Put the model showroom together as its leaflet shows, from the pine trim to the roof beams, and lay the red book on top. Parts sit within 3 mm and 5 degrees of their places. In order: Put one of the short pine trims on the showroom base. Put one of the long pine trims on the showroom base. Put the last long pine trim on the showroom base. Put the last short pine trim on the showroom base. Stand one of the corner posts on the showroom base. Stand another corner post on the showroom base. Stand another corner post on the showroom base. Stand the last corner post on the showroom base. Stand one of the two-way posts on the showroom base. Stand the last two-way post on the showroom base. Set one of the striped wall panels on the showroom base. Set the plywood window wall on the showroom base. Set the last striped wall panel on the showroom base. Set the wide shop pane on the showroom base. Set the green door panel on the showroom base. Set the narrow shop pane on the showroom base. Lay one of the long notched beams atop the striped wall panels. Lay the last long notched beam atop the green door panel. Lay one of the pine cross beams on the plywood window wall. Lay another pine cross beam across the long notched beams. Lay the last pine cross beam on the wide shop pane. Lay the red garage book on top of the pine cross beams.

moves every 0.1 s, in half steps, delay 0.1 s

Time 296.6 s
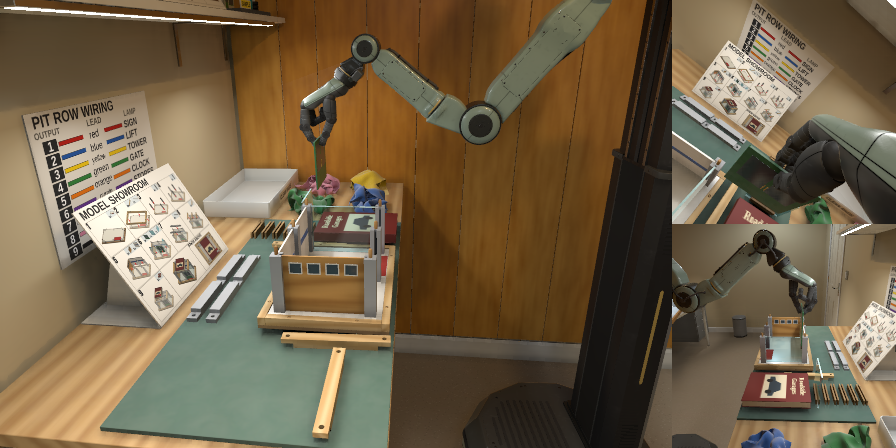C521 R490565573498600501401498514000t519548648i531565649m508565650r487551567e593557560

R561502415
R561500417
R559500418
R559502416
R559502416
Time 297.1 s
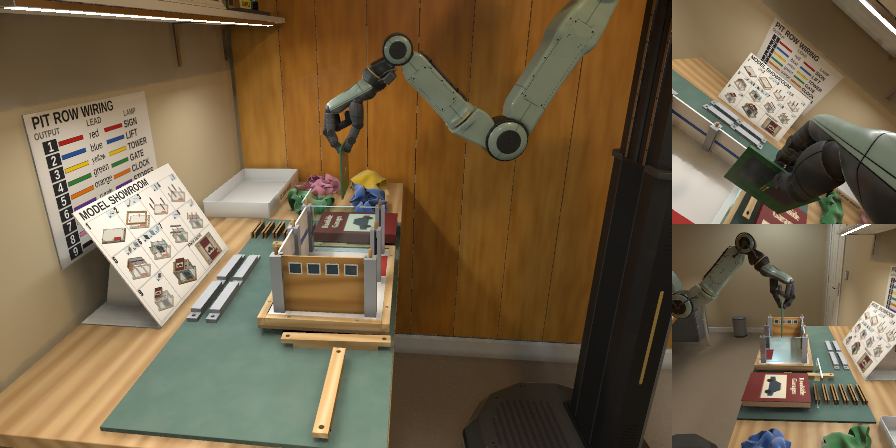C521 R506564550497600501401497513000t519548648i531565649m508565650r487551567e605564550

R557502418500498500500
R555504422
R549510432
R534518453
R521524471
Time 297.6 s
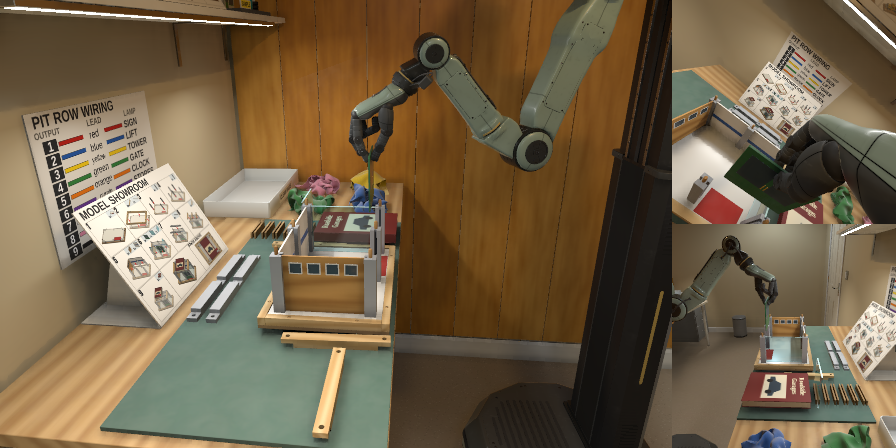C521 R521566530496600501401496512000t519548648i531565649m508565650r487551567e616568544

R509524486
R502518496
R500510500
hold
hold
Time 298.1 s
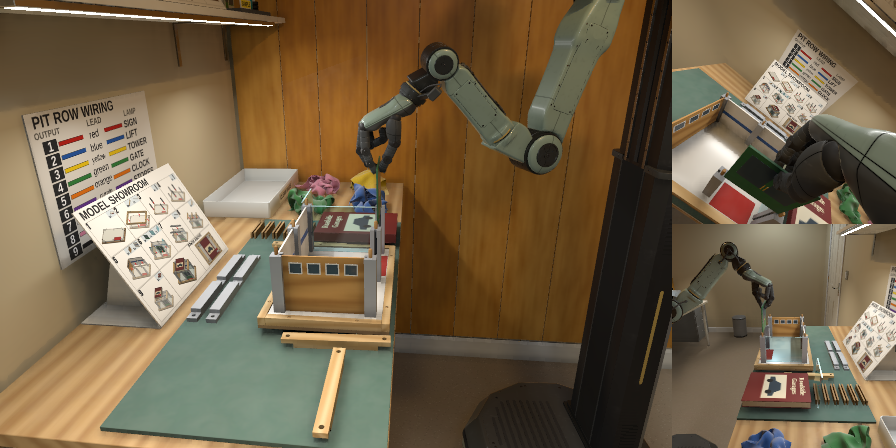C521 R523571527497600501401497512000t519548648i531565649m508565650r487551567e619569544

hold
Rt500521492i497488495
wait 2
R498502500500502500500
R496504502500504500500
R498504502
R500502500
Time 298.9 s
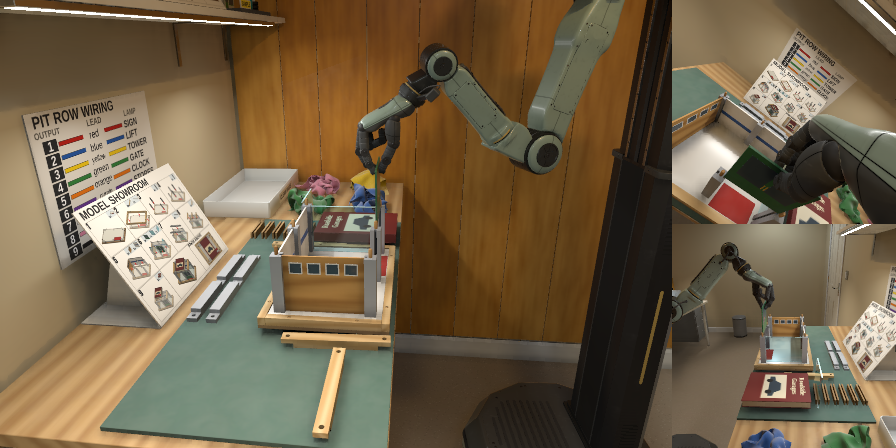C521 R522571527497600501401497514000t519548648i530565649m508565650r487551567e619569544

hold
hold
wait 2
R500500498500502500500
hold
R500498500
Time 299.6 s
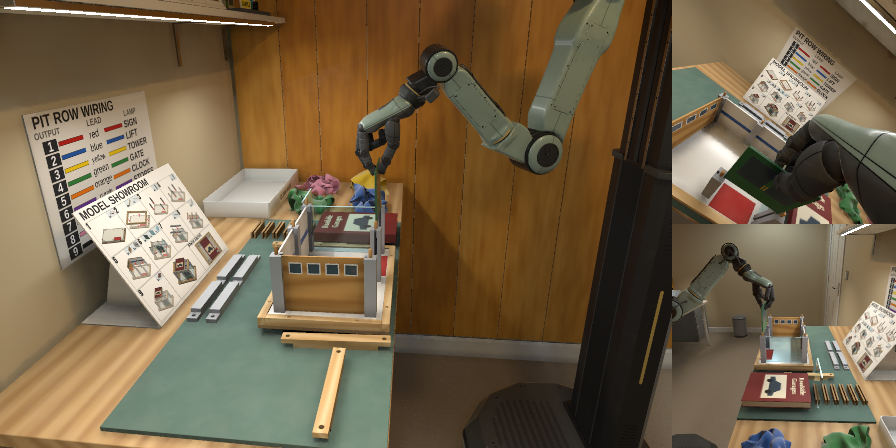C521 R522572527497600501401497515000t519548648i530565649m508565650r487551567e619569544

hold
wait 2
R500502500
R502506500
R502508500
R500506500
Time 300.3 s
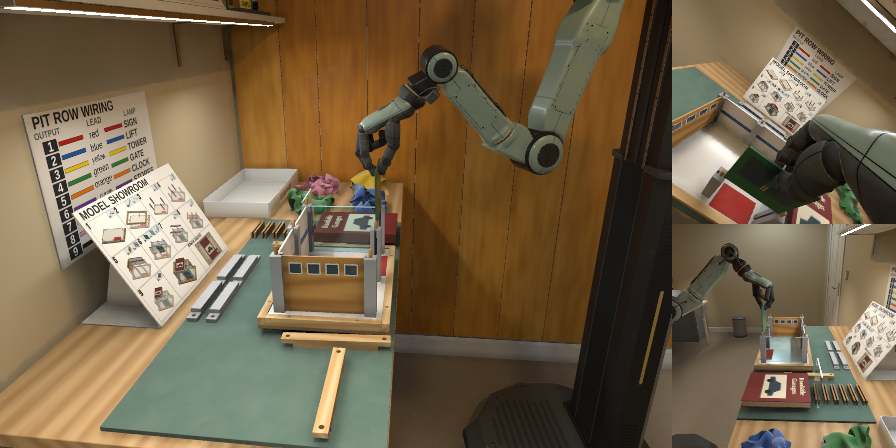C521 R522573527497600501401497515000t519548648i530565649m508565650r487551567e620569544

hold
hold
hold
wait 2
R500494500
R500488500
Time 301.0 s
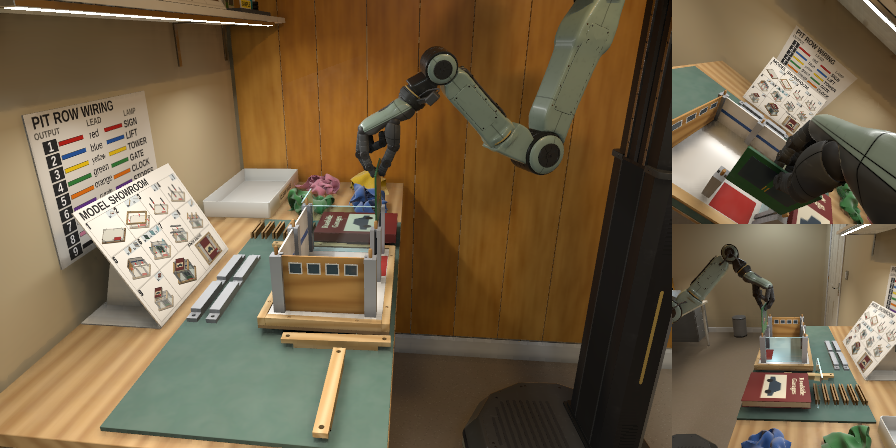C521 R522573527497600501401497515000t519548648i530565649m508565650r487551567e620569544

R500490500
hold
hold
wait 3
R500500500498498500500
hold
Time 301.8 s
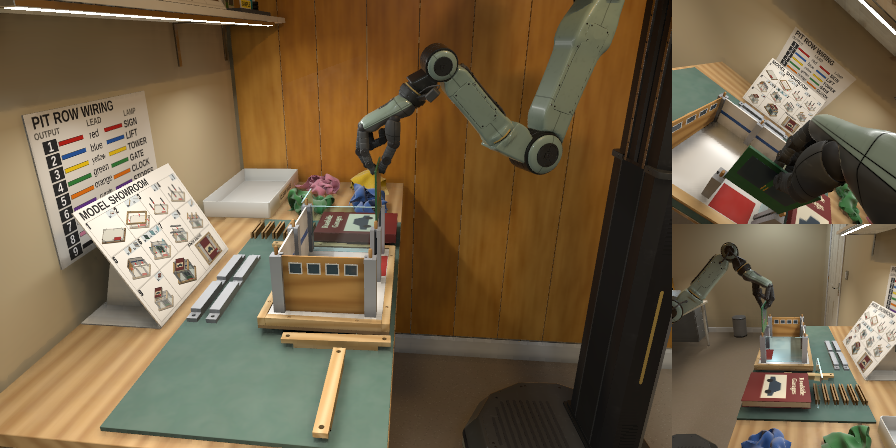C521 R522571527497600501401497515000t519548648i530565649m508565650r487551567e619569544

hold
hold
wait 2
R500502502
hold
hold
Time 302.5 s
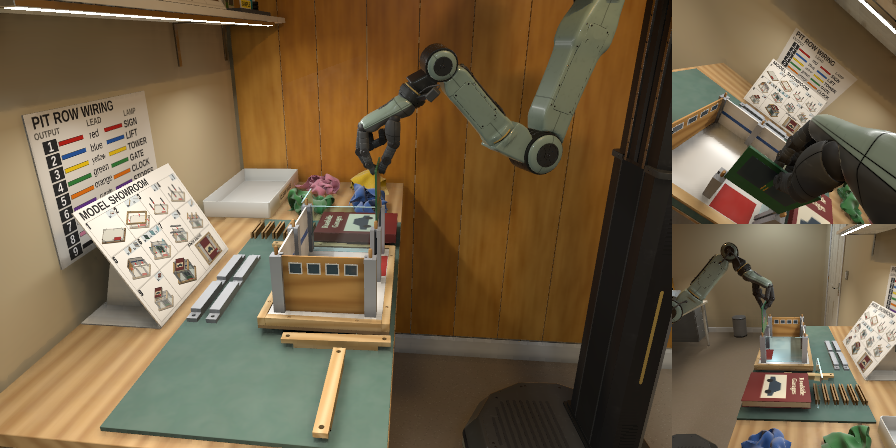C521 R522572527497600500401497514000t519548648i530565649m508565650r487551567e620569544

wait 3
Ri497487494
hold
hold
R500500500502502500500
hold
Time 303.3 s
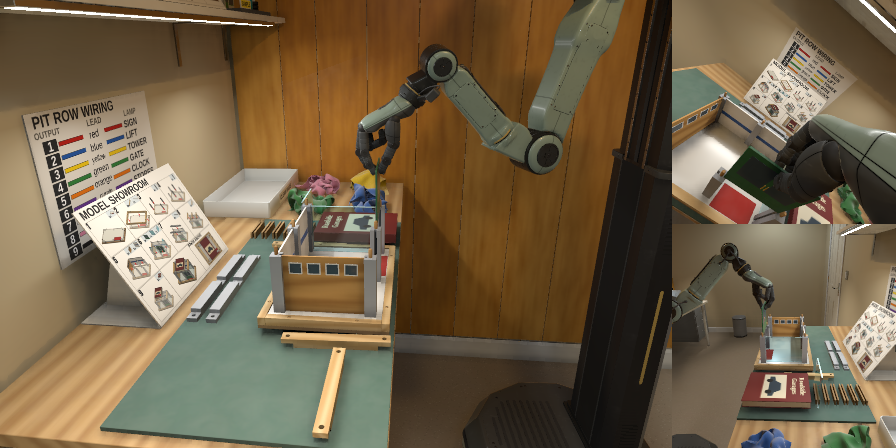C521 R522572527497600500401497514000t518548648i530565649m508565650r487551567e619569544

R500500498
hold
hold
hold
R500500500
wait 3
R500498500502502500500
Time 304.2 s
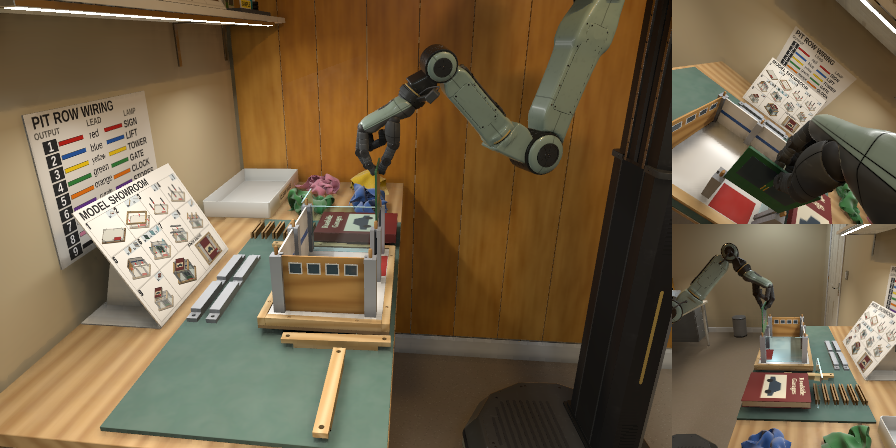C521 R522572527497600501401497515000t518548648i530565649m508565650r487551567e619569544

hold
hold
hold
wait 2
R502500500
R502498498498500502500
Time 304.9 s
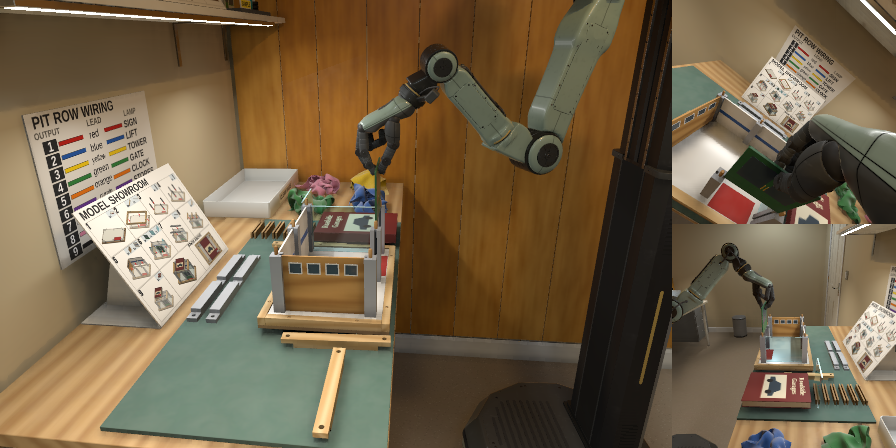C521 R522572527497600502401497516000t518548648i530565649m508565650r487551567e619569544

hold
R500500500500500500500
hold
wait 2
R502500502
R502502502
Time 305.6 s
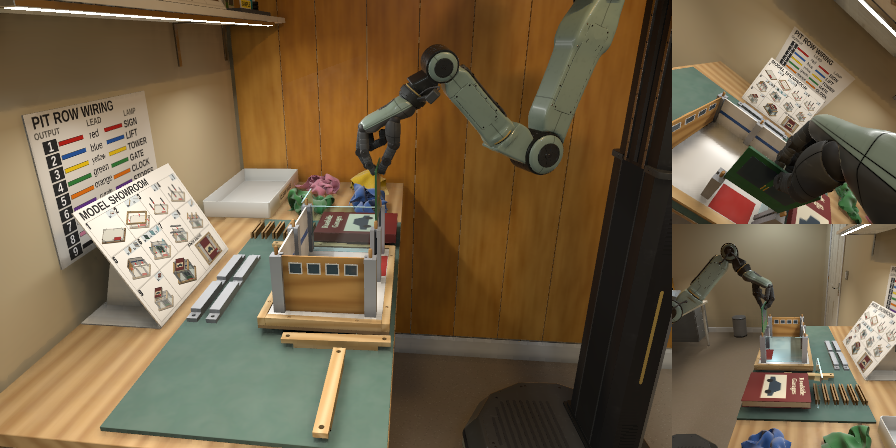C521 R522572527497600501401497516000t518548648i530565649m508565650r487551567e620569544

R500502500502500500500
R500500500
hold
hold
hold
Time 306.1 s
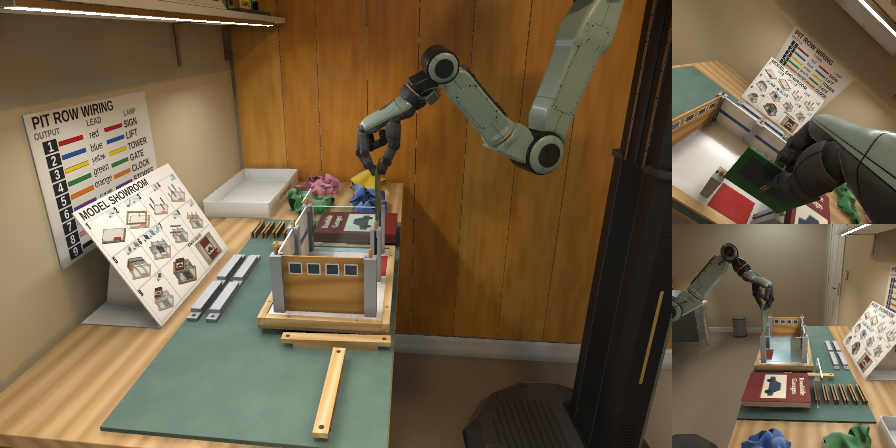C521 R523572527497600502401496516000t518548648i530565649m508565650r487551567e620569544

R500498500
R500498500498500500500
hold
R500498500
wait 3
R500502500
R500506500
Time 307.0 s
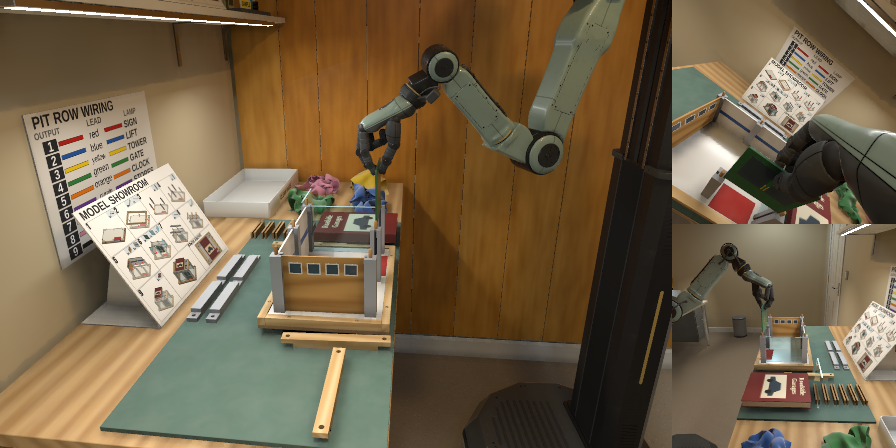C521 R522572527497600501401497516000t518548648i530565649m508565650r487551567e620569544

R500506500
R502504500
hold
R500500500
hold
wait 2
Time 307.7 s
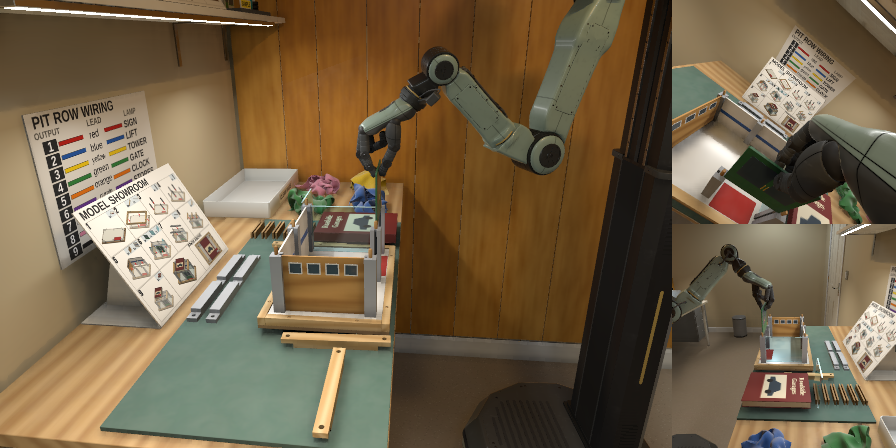C521 R523573527497600501401497516000t518548648i530565649m508565650r487551567e621569544

R500512500
R500528500
R502542500
R502552500
R502556500
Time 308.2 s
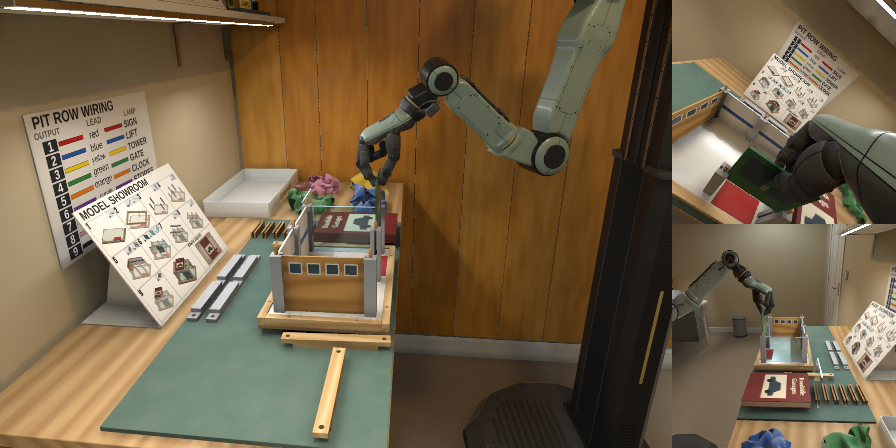C521 R523582527497600501401497516000t518548648i530565649m508565650r487551567e625570545

R502558500500500502500
R500556500
R500556500
R502554500
R502550500
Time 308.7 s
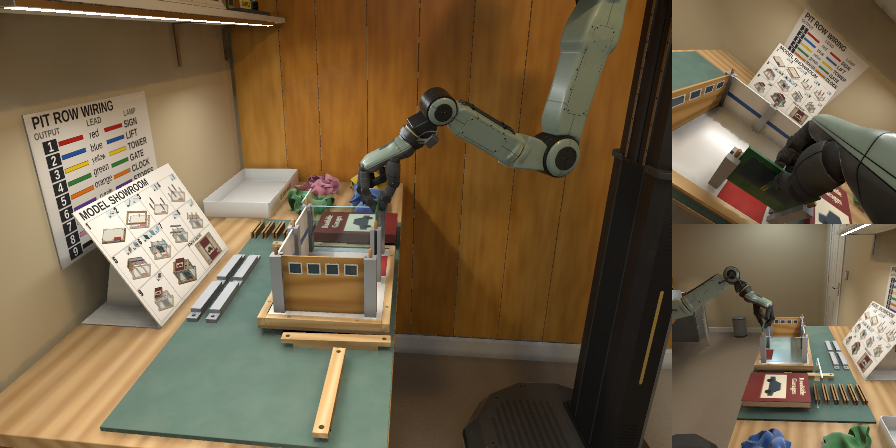C521 R523597527497600502401496516000t518547648i530564649m508565650r487551567e633572547

R500538500
R502528500
R500516500
R500510500t501516494i499491497m500491496
R500504500t500506498i500497499m500497499
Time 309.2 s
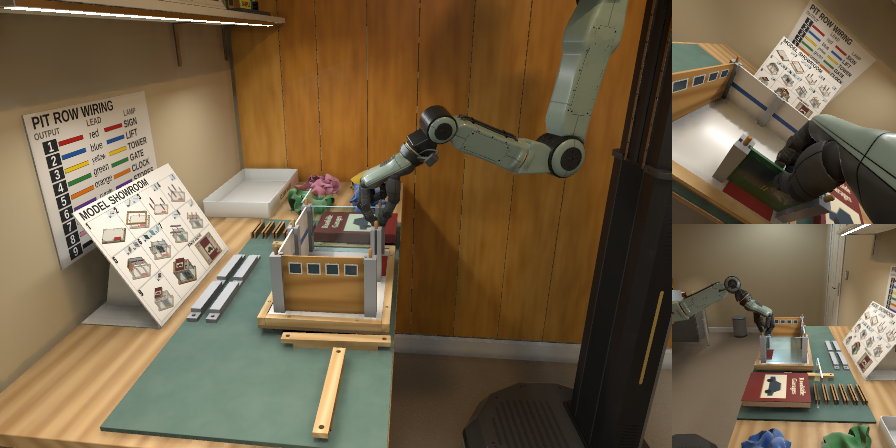C521 R523605527496600502401496516000t518547648i530565649m508565650r487551567e635572548

Rt500499500i499500500m499500500
Ri499501500m499501500
hold
Rt500500499i500501500m500501500
Rt500497499i500503499m500503499
Rt500493500i501508500m501507499r500499504
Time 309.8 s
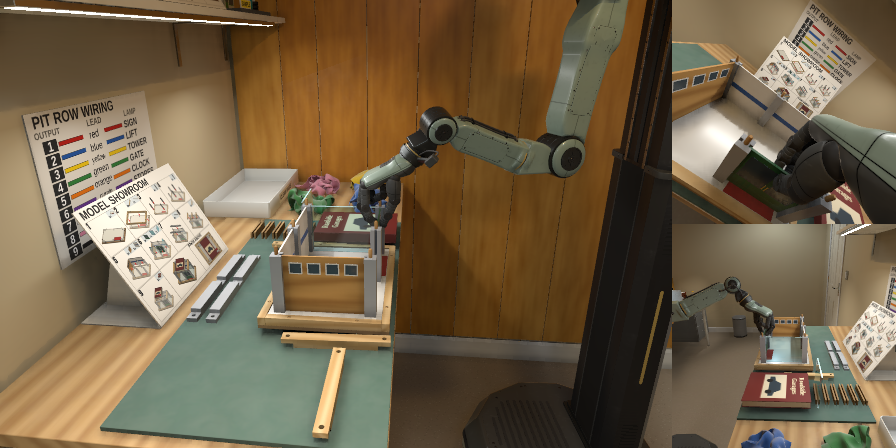C521 R523605527496600502401496516003t518545648i529567650m507567650r487551567e635572548

R500500500t501493501r500498506
Rt501496501i501504501r500499507
R500498500r500499507
R500488500r500499506
R498474502
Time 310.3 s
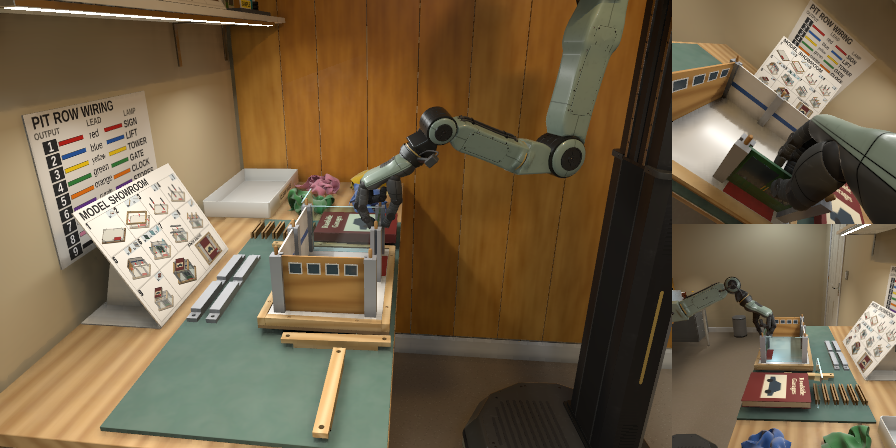C521 R523604527496600502401496516017t519538649i531574650m508574649r487549576e635572548

R492460512r500499502
R485450525t500502500i500498500m500499501r500500501
R472452545500498498500t500503499i500499499m499500500
R459460566t501507498i500497499m500498499r500500498
R449474582500500496500t500501500i500499500m500499500r500500501
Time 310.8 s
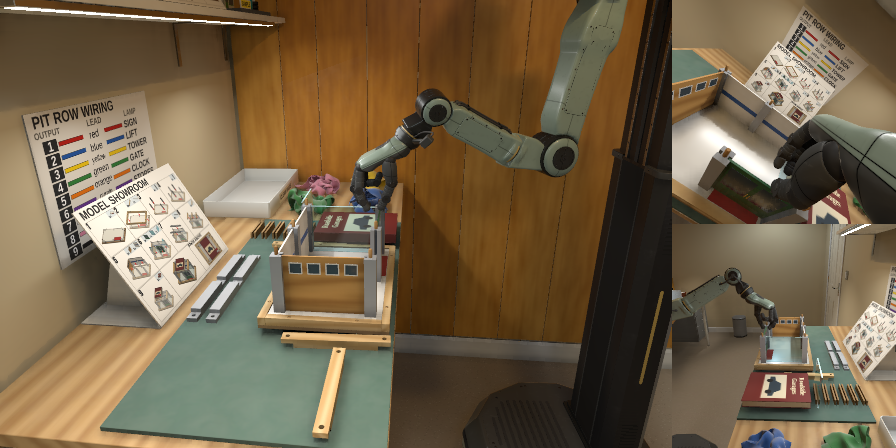C521 R518593534497600501401496515013t519541648i531572649m508573650r487549579e627571548

R444486588t500503500i500499500m500498500r500500499
R442494592500500498500t500505499i499497499m500497499r500500497
R444498592500500498500t500498500i500501500m500500501r500500501
R444498592500500498500t500496501m500501501
R442500592500500498500
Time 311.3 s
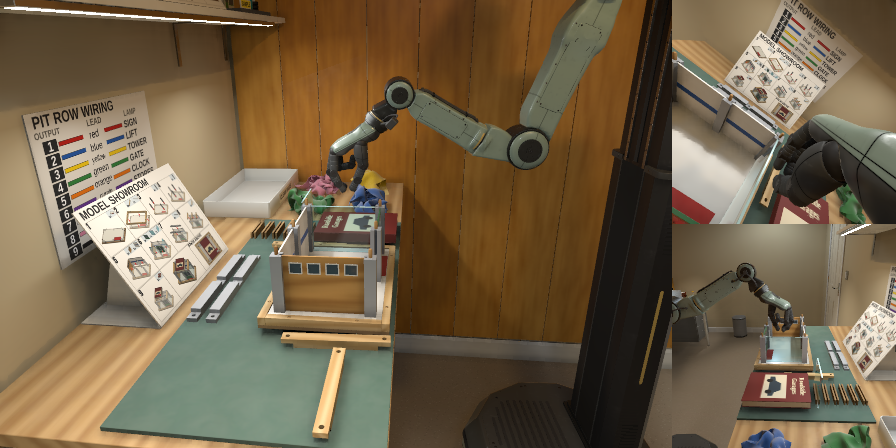C521 R503590559500600500401500515008t520544648i530571649m508571650r487548578e610566555

R442504592500500498500
R444510590500500498500
R444518588
R445526586500500500500
R449534584500500498500
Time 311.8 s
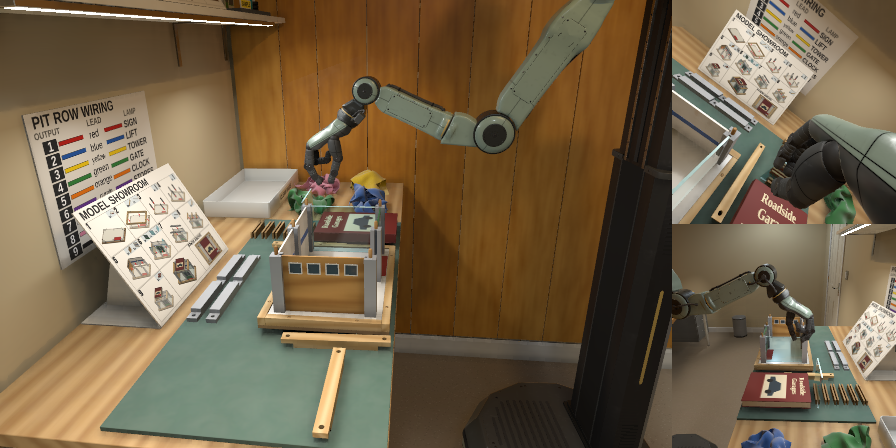C521 R487593584503600499401503514013t520540649i531572649m508572650r487548580e594557566

R451538580
R457540568
R464540556502502500500
R477534535
R489526514
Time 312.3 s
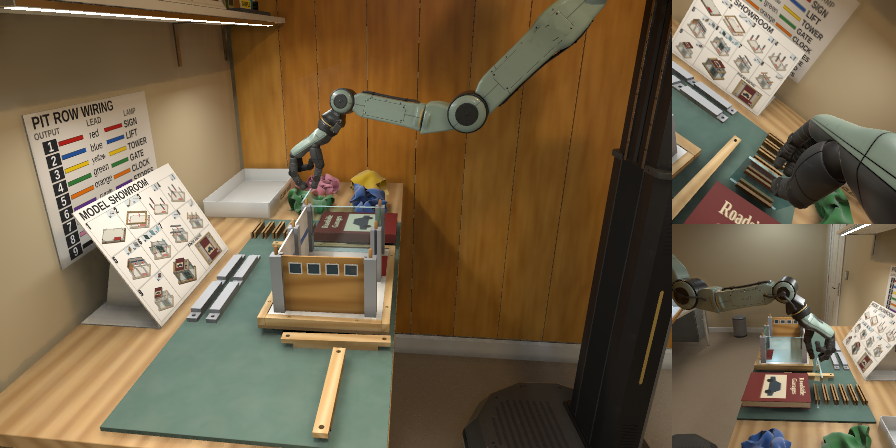C521 R475603603506600499401506514013t520540649i531572649m508572650r487548580e583546576

R498516502
R500504498
hold
hold
hold
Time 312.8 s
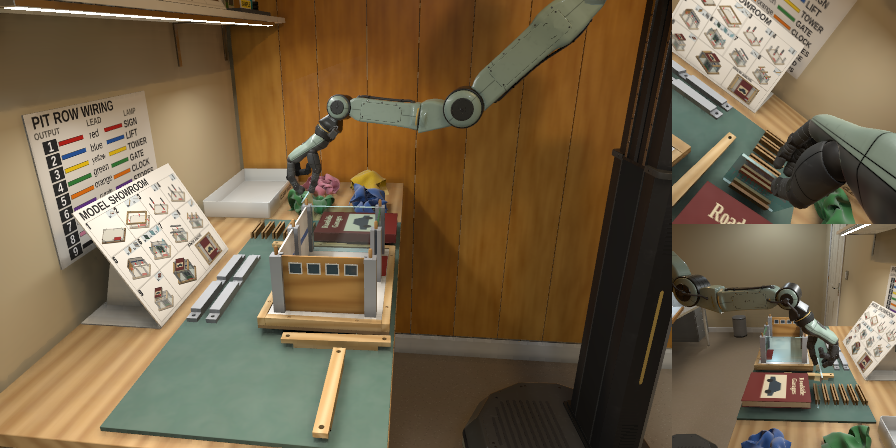C521 R474606604505600499401505515013t520540649i531572649m508572650r487548580e583546576

hold
R500506500
R500514500
R500520500
R498522498
R498520498
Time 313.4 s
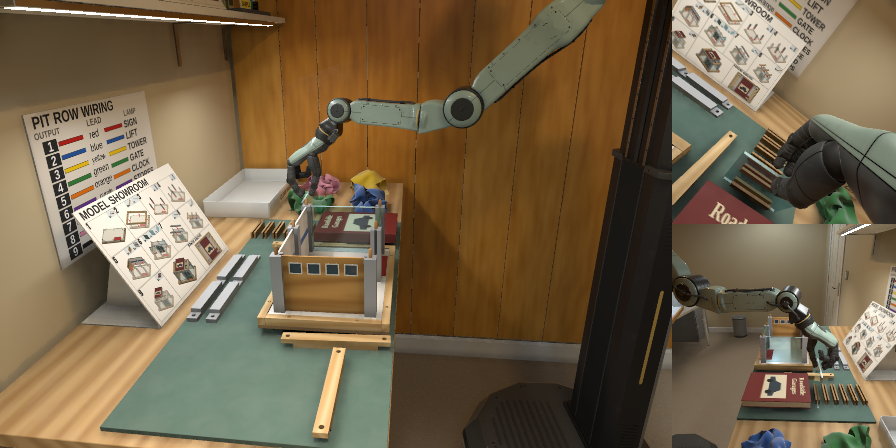C521 R474609604505600499401505515013t520540649i531572649m508572650r487548580e582545576

R500520500
R502518500
R500512500
R500506500
hold
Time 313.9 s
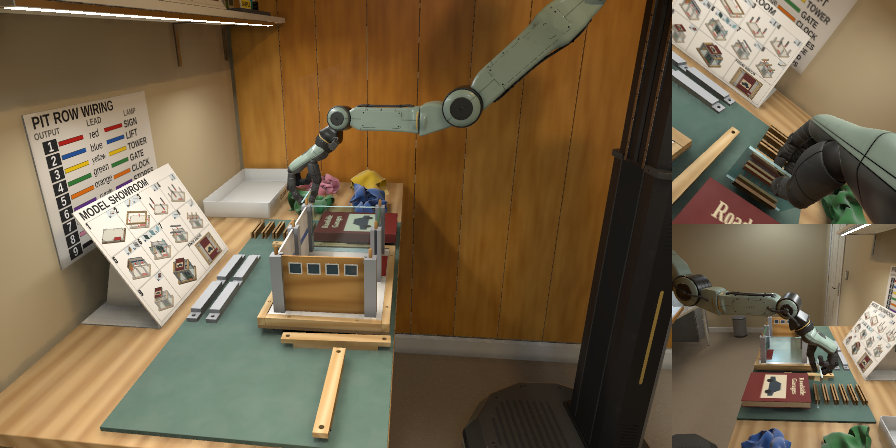C521 R474614604505600499401505515013t520540649i531572649m508572650r487548580e582545576

R500500500
Rt500504500i500498501m500496500
Rt500506500i500497501m500494500
Ri500495500
Rt500505500i500494500m500494500
Rt499500500i500494500m500495500
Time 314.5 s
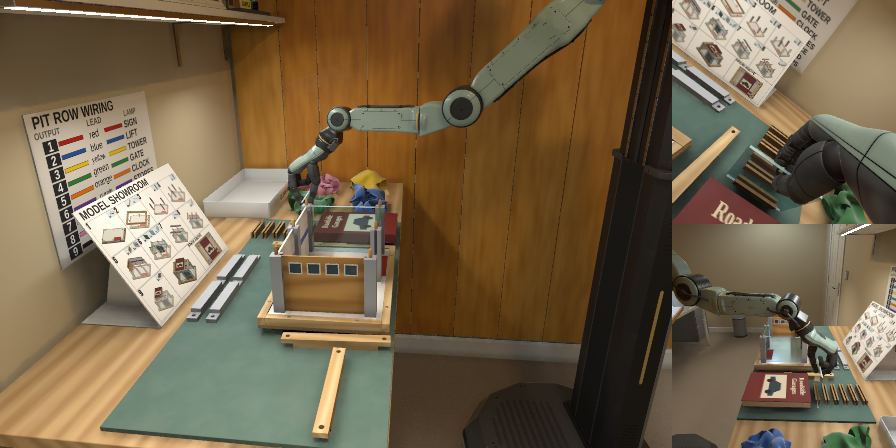C521 R474614604505600499401505515003t520545649i531568650m508567650r487548580e582545576

Rt500499500i500494500m500499500
R500496500t501511496i499496498m500496497r500500498
R500486500t502522492i498494496m499493495r500500496
R500472500t503529489i497491495m499489494
R500460500t503526490r500500496
